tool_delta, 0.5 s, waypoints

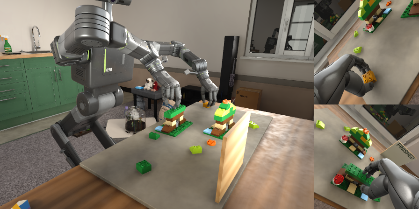R 56 260 818, 0 100 -1, 81 -1 -59, 30, tips 15 31 124, 26 77 128, 7 75 131, -10 40 66, -22 39 59. L 280 345 1080, 0 100 0, -50 0 87, 26, tips 15 -27 124, 24 -67 125, 6 -67 125, -10 -42 56, -22 -42 51. Base. Camera 1117, 0 31 95, 100 -1 0

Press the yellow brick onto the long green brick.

R501514500501500500487t500501500i498486497m499488495r500500500l501499500 L500500501500500500485t504469487i497516495m500516494r500500500l500500500 B500500500
